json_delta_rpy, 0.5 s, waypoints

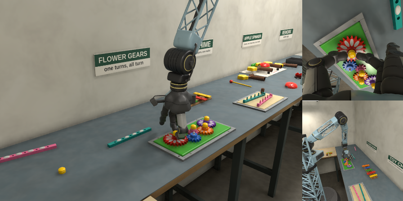R 511 -291 43, 0 -4 -100, 1 -100 4, 22, tips 0 -25 158, 30 106 172, 0 20 160, -30 96 175. Base. Camera 765 534 478, -18 -93 -33, -98 19 0

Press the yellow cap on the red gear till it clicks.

{"arm": {"position": {"x": 1.0, "y": 0.7, "z": 19.1}, "grip": 0.18, "thumb": {"thumb_x": 0.0, "thumb_y": -1.1, "thumb_z": 0.0}, "index": {"index_x": 0.0, "index_y": 18.7, "index_z": -14.0}, "middle": {"middle_x": 0.0, "middle_y": 5.6, "middle_z": -0.1}, "ring": {"ring_x": 0.0, "ring_y": 28.0, "ring_z": -17.2}}}
